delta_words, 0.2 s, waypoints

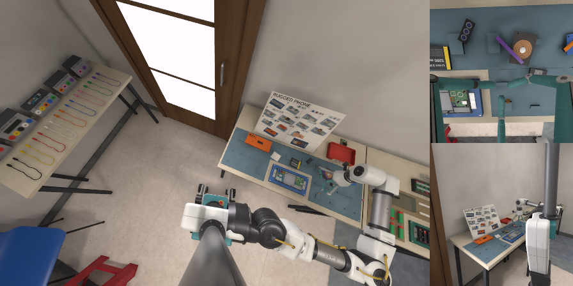R 647 916 96, -1 100 -1, 57 0 -82, 28, tips 0 -21 167, 18 10 167, -17 10 168. Base. Camera 947, -1 93 36, 100 1 0

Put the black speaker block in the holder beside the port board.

R right 71 down 3 near 14 ccw 17 tipright 1t500500500i499500500m501500500 B500500500
